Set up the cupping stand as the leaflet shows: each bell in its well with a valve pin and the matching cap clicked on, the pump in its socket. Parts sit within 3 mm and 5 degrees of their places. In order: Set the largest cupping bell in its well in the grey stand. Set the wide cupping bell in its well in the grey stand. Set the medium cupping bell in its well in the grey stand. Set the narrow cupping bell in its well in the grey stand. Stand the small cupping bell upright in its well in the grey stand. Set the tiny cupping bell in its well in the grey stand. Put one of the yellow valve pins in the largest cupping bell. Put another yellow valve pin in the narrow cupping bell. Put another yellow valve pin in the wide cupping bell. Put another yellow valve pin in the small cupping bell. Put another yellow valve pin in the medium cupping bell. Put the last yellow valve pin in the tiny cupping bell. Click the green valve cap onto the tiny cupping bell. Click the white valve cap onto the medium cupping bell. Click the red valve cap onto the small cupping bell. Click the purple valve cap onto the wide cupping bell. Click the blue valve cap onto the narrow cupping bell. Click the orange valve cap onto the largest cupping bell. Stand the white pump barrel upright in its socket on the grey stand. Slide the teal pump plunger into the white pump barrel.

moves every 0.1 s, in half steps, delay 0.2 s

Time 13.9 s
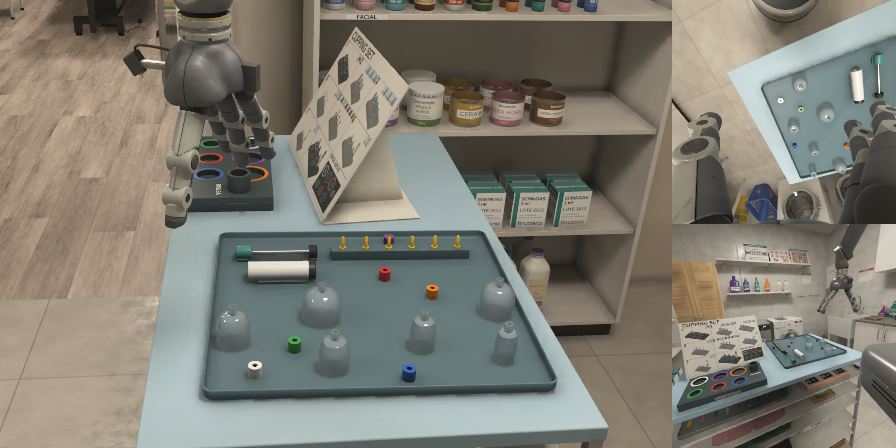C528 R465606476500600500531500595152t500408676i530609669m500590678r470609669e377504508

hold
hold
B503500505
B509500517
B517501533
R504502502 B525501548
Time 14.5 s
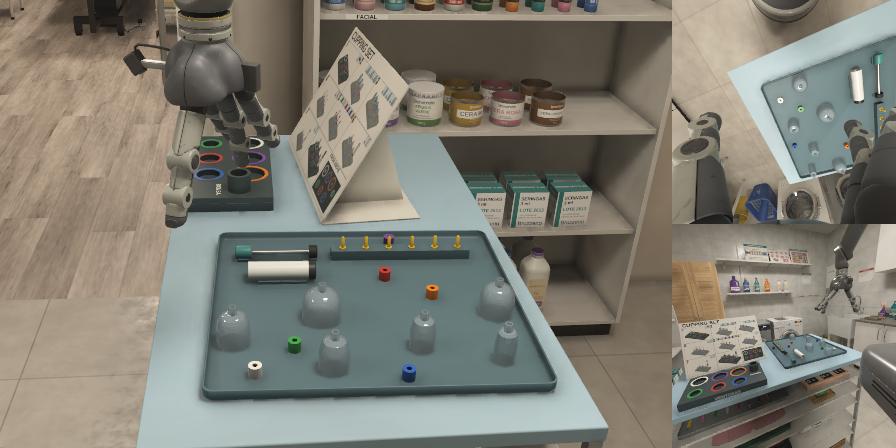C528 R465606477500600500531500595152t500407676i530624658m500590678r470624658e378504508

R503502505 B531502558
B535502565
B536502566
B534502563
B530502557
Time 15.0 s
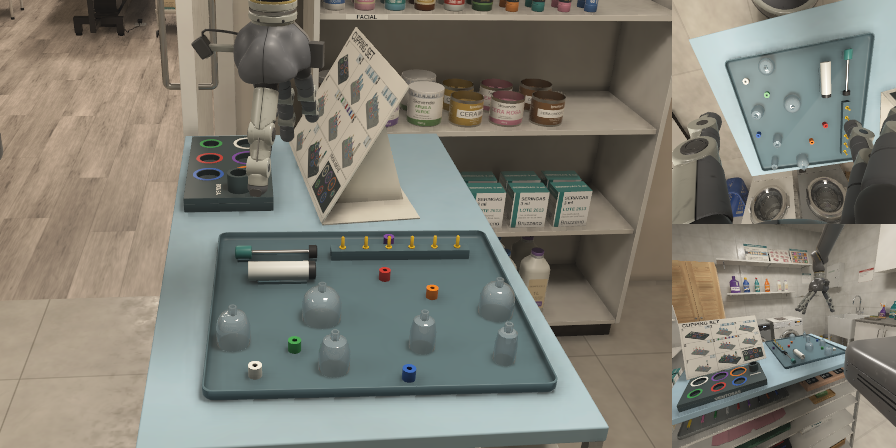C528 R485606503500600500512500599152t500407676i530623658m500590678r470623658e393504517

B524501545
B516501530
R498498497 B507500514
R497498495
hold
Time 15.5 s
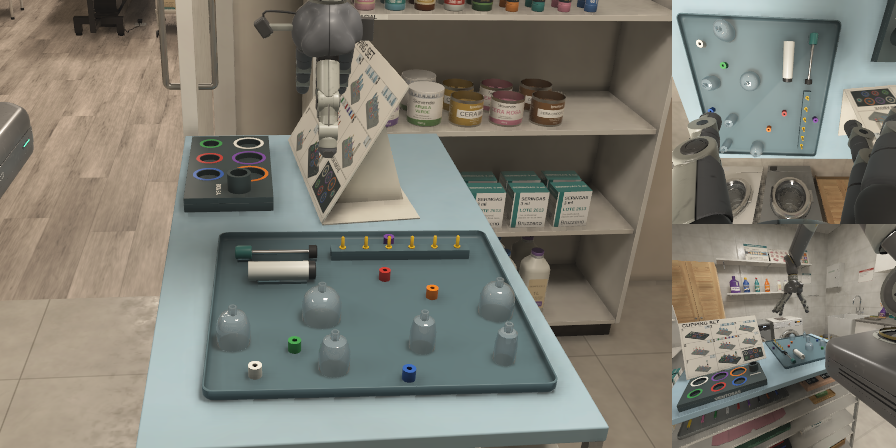C528 R499606533500600500493500600152t500407676i530623658m500590678r470623658e406504529

hold
R503500501
hold
hold
hold
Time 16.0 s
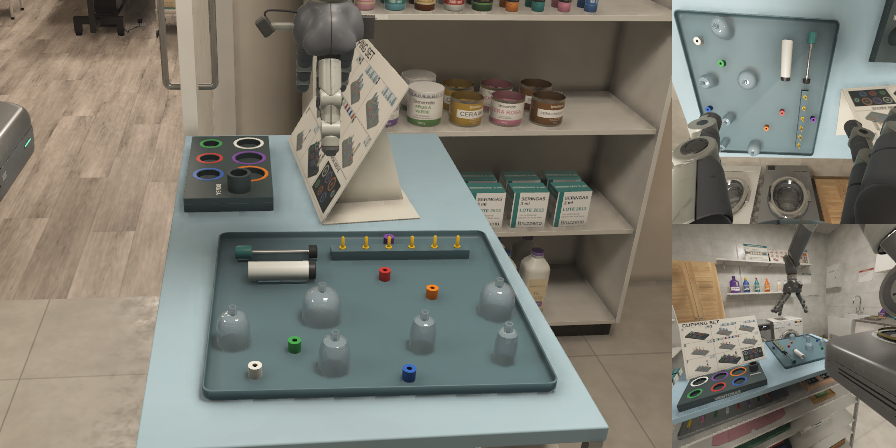C528 R499606533500600500493500600152t500407676i530623658m500590678r470623658e407504529

hold
Rt500507500m500494500
Rt500512500m500488500
Rt500511500m500489500
Rt500510499m500490499
Rt500508499m500489499
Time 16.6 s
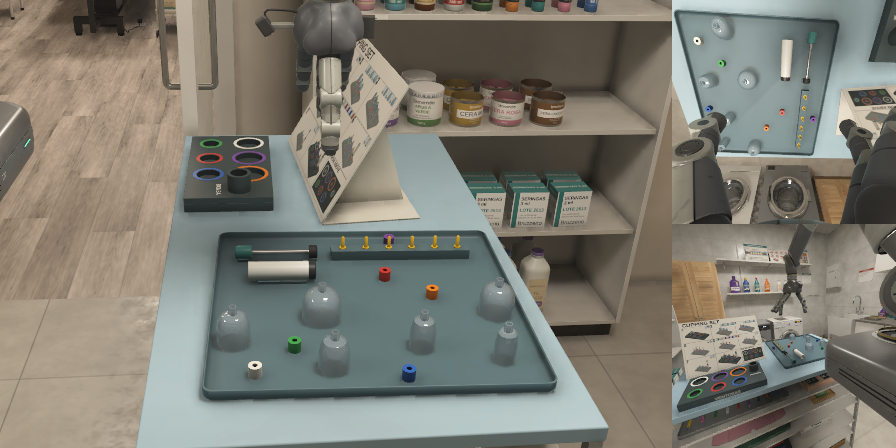C528 R499606533500600500493500600142t500416677i530623658m500581679r470623658e407504529

Rt500507500m500489500
Rt500506500m500488500
Rt500507500m500487500
Rt500507500
Rt500508499m500495500
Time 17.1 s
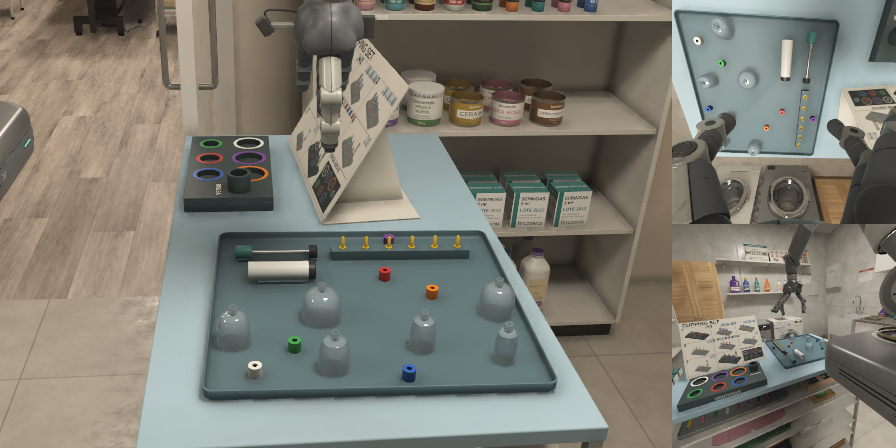C528 R499606533500600500493500600115t500427676i530623658m500565678r470623658e407504529

Rt500508499m500498500
Rt500509499m500499500
Rt500500501i500501499m500493500r500501499
Rt500499500m500499500
Rt500503500
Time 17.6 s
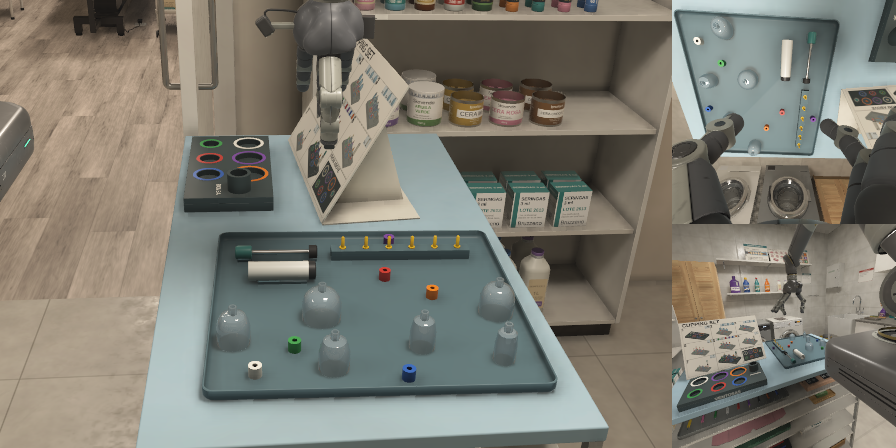C528 R499606533500600500493500600097t500437676i530623658m500557678r470623658e407504529

Ri500502498r500502498
R500506496500502500500t500505500
R500522486500508500500
R501542471500514500500i500503497r500503497
R499562458502520499500
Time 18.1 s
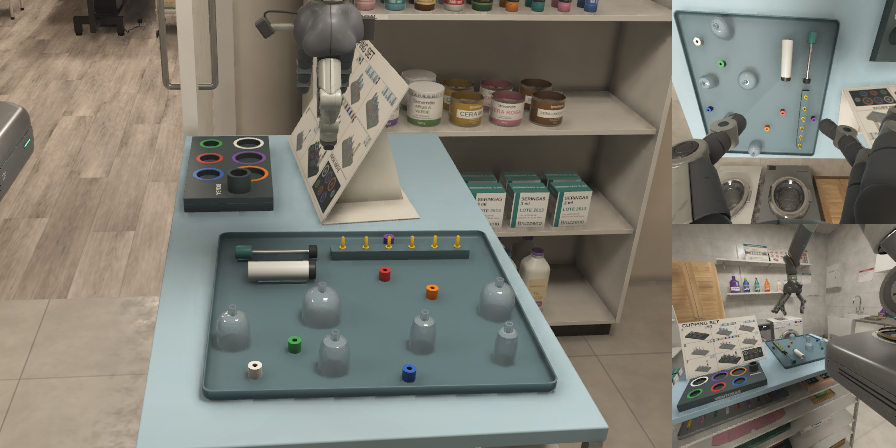C528 R499607533500600500494500600093t500440676i530622659m500556678r470622659e407504529

R498578449502524499500
R500584445502526499500
R501588442502528499500
R499590443502530499500
R499588443502528499500
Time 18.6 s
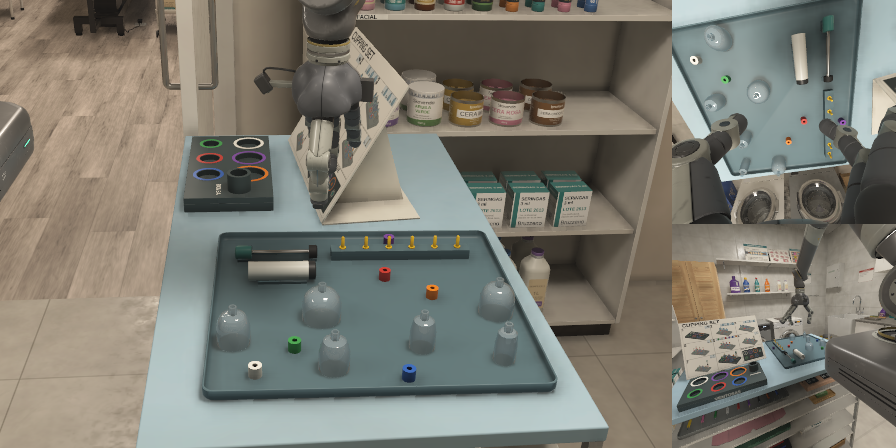C528 R500627520500600501516499599092t500441676i530622659m500556678r470622659e413508527

R500586448501526497500
R499578458501524497500e537532495
R498560471499518498500e529528498
R500538486499512498500e518518498
R500518493
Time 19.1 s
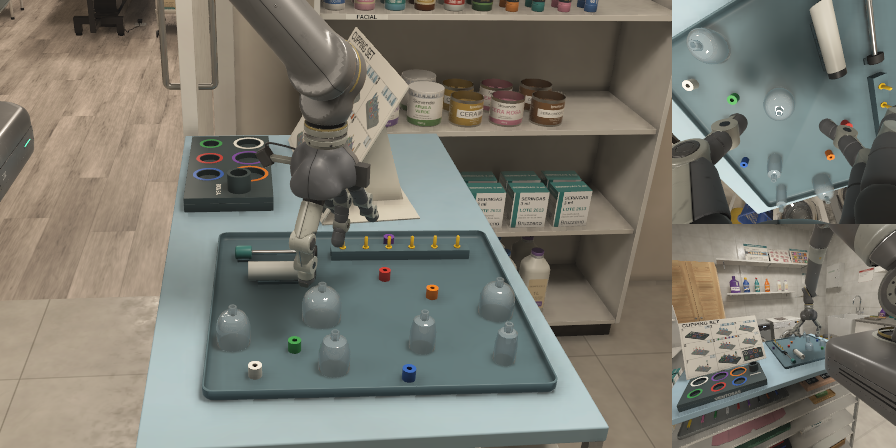C528 R500650506500600502541498591092t500441676i530622659m500556678r470622659e425517524

hold
hold
R498498501500500500500
R498506501t500506500i500502498m500493500r500502498
R499522503t500511500m500488500
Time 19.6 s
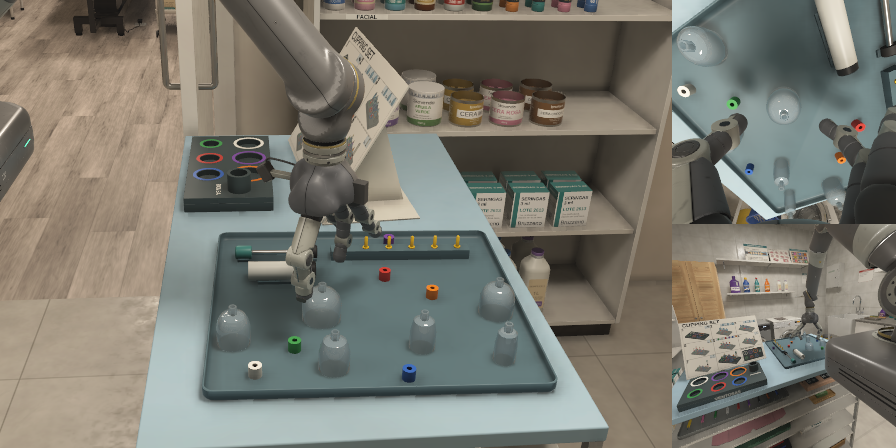C528 R500654505501600502544498590092t500441676i530622659m500556678r470622659e428519523

R502536503m500488500
R501540502t500511500i500503497m500488500r500503497
R500538500t500511500m500488500
R500532500502500499500t500511500m500489500
R500526500t500511500m500495500
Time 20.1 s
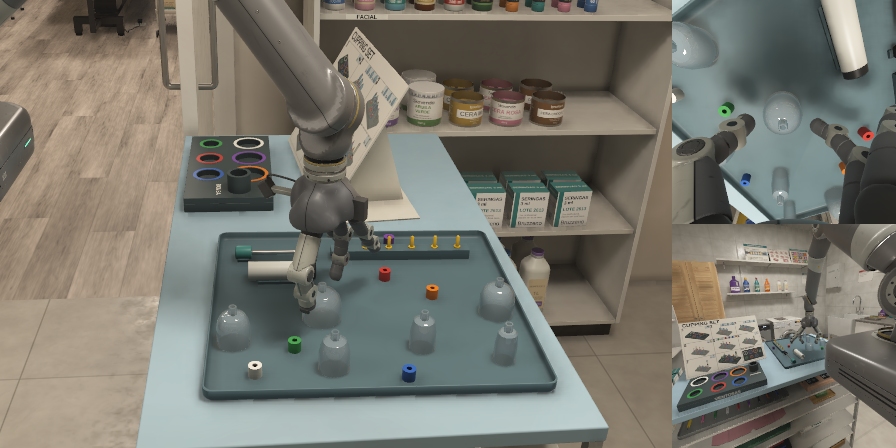C528 R500662505501600501544498590067t500452676i530621660m500543678r470621660e431523523

R500518500t500505500m500496500
R498512501t500501500
Rt500505499i500502498m500489498r500502498
Rt500510498i500498502m500482496r500498502
R500504500t500513497i500494505m500479495r500494505
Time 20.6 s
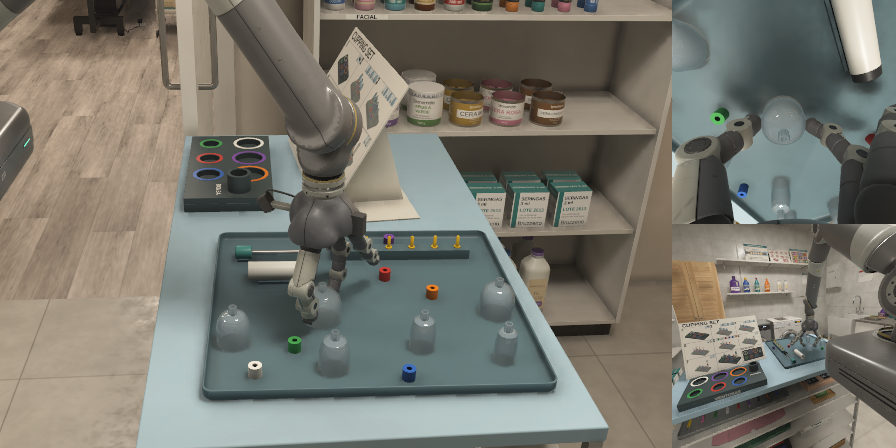C528 R500666505501600502544498590055t500459676i530621661m500537678r470621661e433526522

Ri500492506m500480495r500492506
R498496501i500492506r500492506
R498478504500498500500i500494505r500494504
R495458518500494500500i500494504r500494504
R485446547500488500500i500497502r500495503
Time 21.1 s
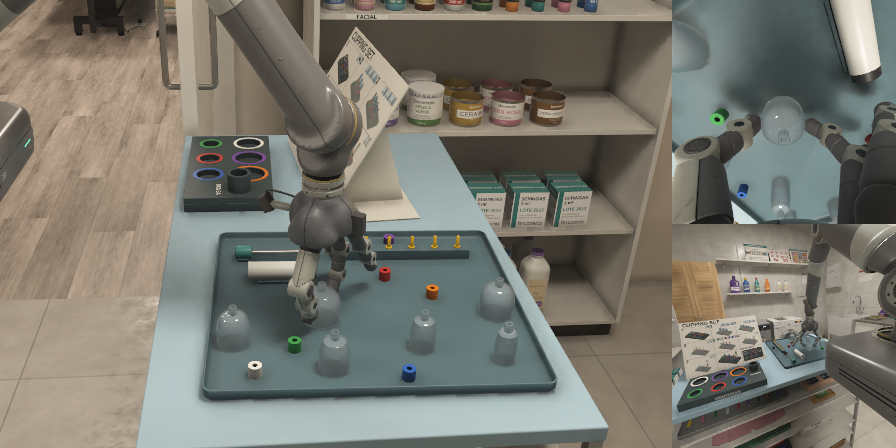C528 R500666505501600502544498590053t500460676i530613667m500536678r470613667e433526522

R476450574500482500500r500495503
R472462589498478501500e461468544
R469474596498478501500r500495502e465476546
R468482602501478502500e469480541
R468486602501478502500r500496502
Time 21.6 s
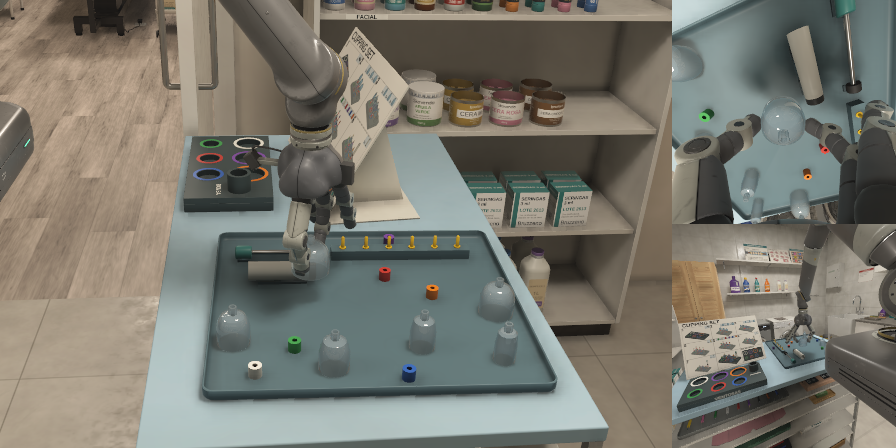C528 R494654523501600502529498596053t500460676i530605672m500536678r470605672e424516529

R469488600500478500500r500494503
R467490600500478500500
R468488602500476500500
R467488600501476502500i500502498r500497501
R467490600501478502500
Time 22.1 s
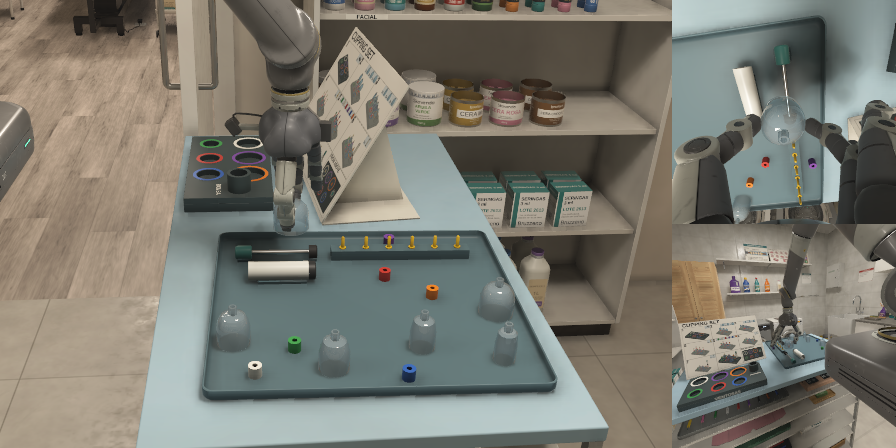C528 R485650551501600502508498600053t500460676i530605672m500536678r470597675e415512539

R468488602500478500500
R468488602500478500500
R468488602501478502500e480502539
R469488600501478502500e481506541
R467490600500478500500e485506536
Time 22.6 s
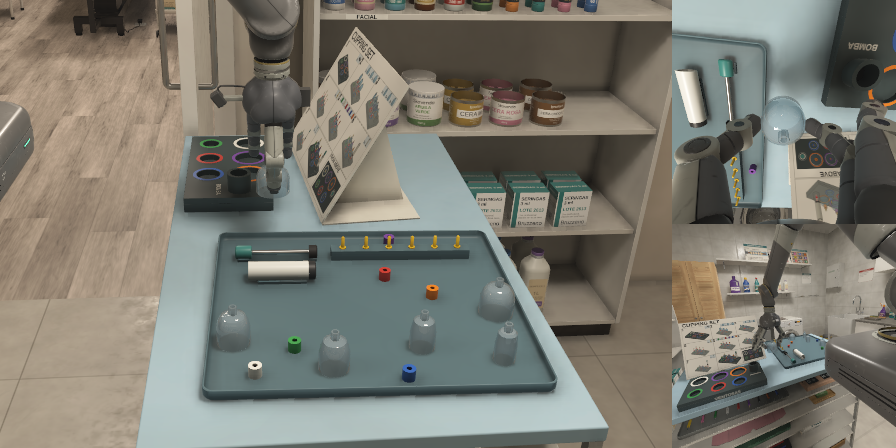C528 R475647579500600502486498599053t500460676i530602674m500536678r470595676e410510548

R467490600500478500500
R467494600500478500500
R468504602502478499500
R469518596502478499500
R474540581500478500500
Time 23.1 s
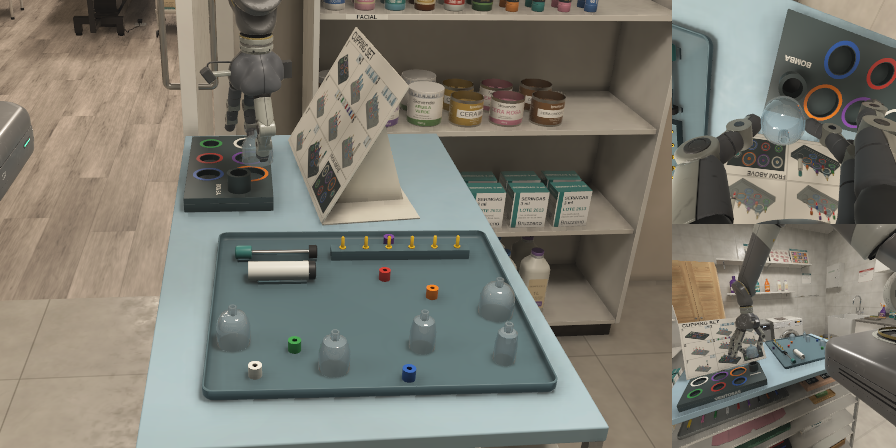C528 R466645607499600501465498594053t500460676i530602674m500536678r470595676e406513559

R482554561500480500500
R491554534503486501500
R497540509503492501500
R499518498
R501504497502500499500
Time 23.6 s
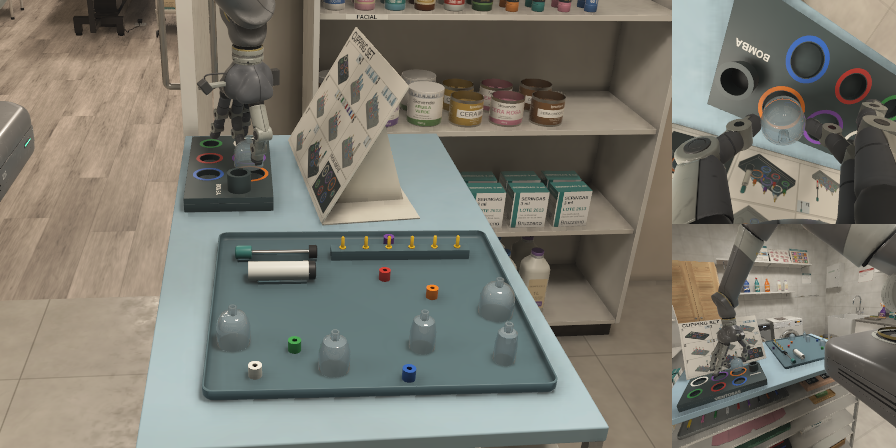C528 R461657624499600501450498586053t500460676i530602674m500536678r470595676e408522570

hold
hold
hold
hold
R500498500
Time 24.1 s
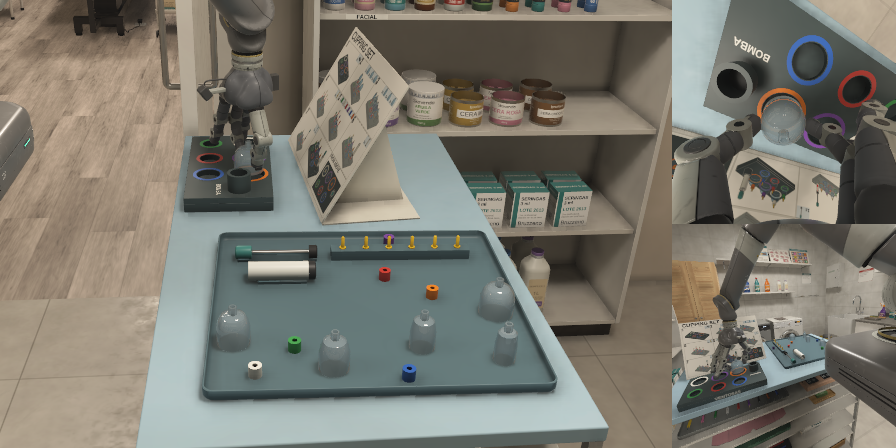C528 R461658624499600502449498586053t500460676i530602674m500536678r470595676e409523570

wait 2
R501504497
R502510496
R502514496501500502500
R500516500
R500518500
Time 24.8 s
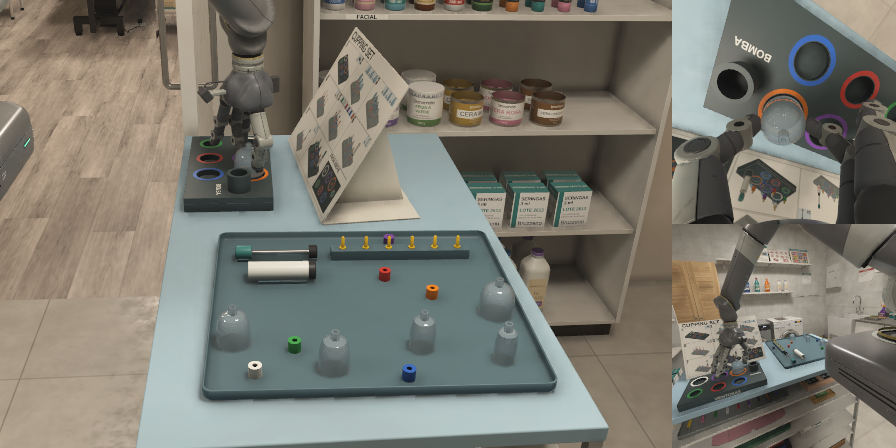C528 R461659623499600502449498586053t500460676i530602674m500536678r470595676e410524570

R500516500
R500508500
hold
R499500498
hold
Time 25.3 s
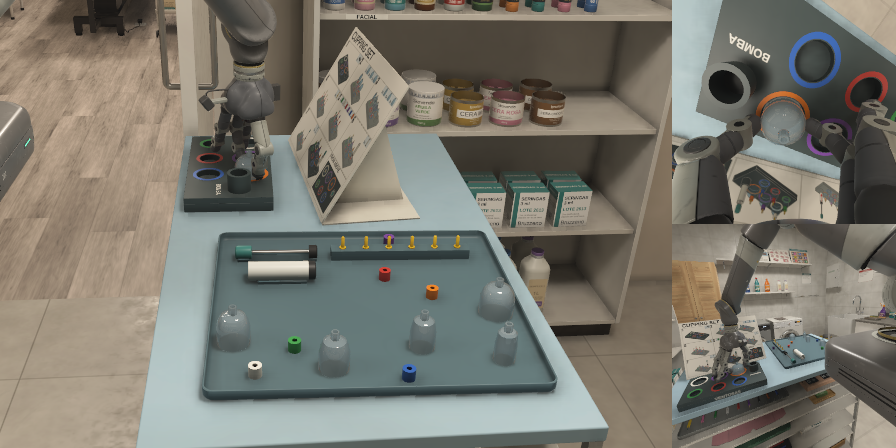C528 R461663623498600502449497586053t500460676i530602674m500536678r470595676e412526571

Rt500509499i500505497m500485497
Rt500503499i500502499m500495499
R500498500t500499500i500501500m500501500
R500496500t500498500i500499500m500502500
R500492500t500497500m500503500
R502478499t500496500i500498501m500504500e487488499
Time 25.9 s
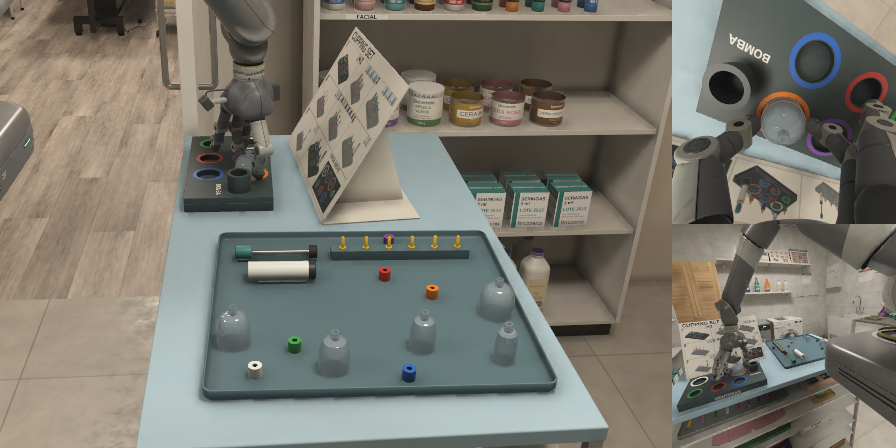C528 R461663623498600502449497586054t500459676i530603674m500537678r470595676e412526571

R501460494t500488500i500510494m500512500r500514492
R506440480501504497500t500487500i500516489m500514500r500520489
R517430460500508496500i500518488r500520488
R530442436500510496500i500513490r500517488
R537464417501510494500i500510492r500512491
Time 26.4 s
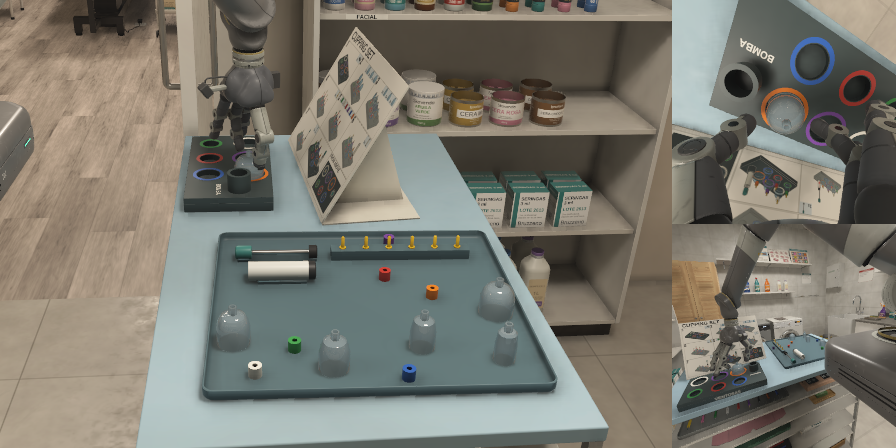C528 R462654621499600503450497587074t500450676i530608670m500548678r470605671e408520568

R542482406501510494500i500506495
R541492405500510496500r500504497
R542500406500510496500i500502498r500501499
R543504408501510494500
R548504408501512494500e511494469
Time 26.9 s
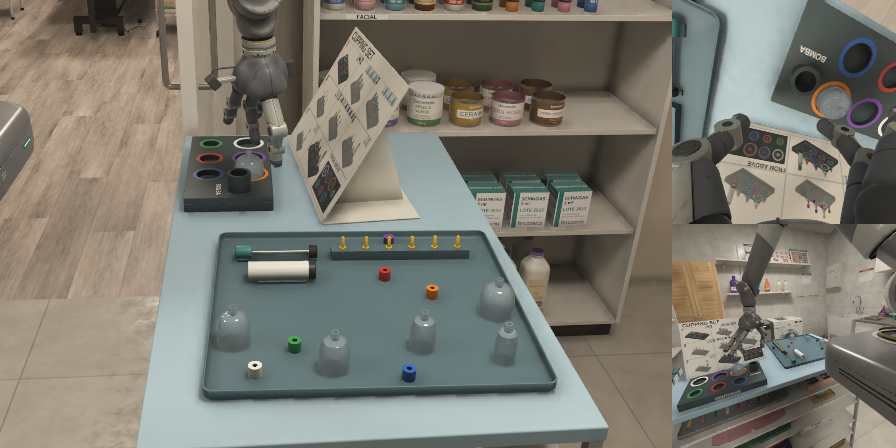C528 R472645599505600504459499591085t500444676i530623658m500553678r470624658e406511555

R550504408501510494500r500502498e515500471
R554504413500510496500
R559504415500510496500
R564504418501510494500
R567502424500510493500
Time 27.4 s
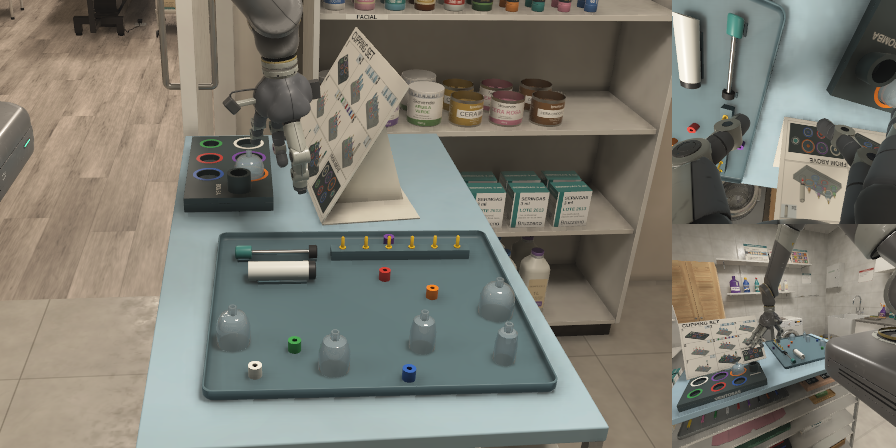C528 R484646576510599504467499594086t500444676i530625657m500553678r470623659e411510545

R571502426500510493500
R573504429501512494500
R577504431501510494500
R578502433500510493500
R580502437502510492500
